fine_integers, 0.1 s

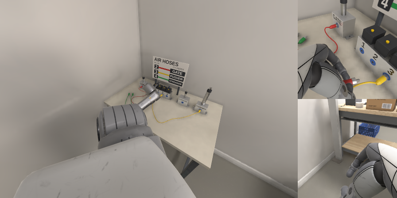R 505 -271 910, 37 44 -82, 77 -64 0, 10, tips 17 32 122, 18 70 124, 7 47 80, -11 44 72. L 387 759 865, 57 -1 -82, 31 -92 23, 0, tips 18 -39 122, 19 -62 123, 7 -49 67, -11 -46 60. Base. Head 70 41. Camera 80 81 1483, 25 71 -66, 94 -34 0
50471,-27122,91020,-25171,-11763,-7917,1018,1664,3181,12170,1789,6980,12351,706,4659,7996,-1065,4377,7157,38717,75890,86547,28256,5605,8893,16,1782,-3908,12170,1901,-6176,12279,712,-4913,6739,-1091,-4642,5965,0,0,0,12251,7192

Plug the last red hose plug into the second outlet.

50484,-27130,90972,-25159,-11753,-7917,1049,1604,3128,12172,1743,7039,12355,703,4669,8016,-1063,4376,7165,39716,77988,85899,27745,7998,8975,2,2083,-6312,11072,2385,-3977,10888,713,-4921,6741,-1088,-4592,5985,7,11,-4,12240,7194
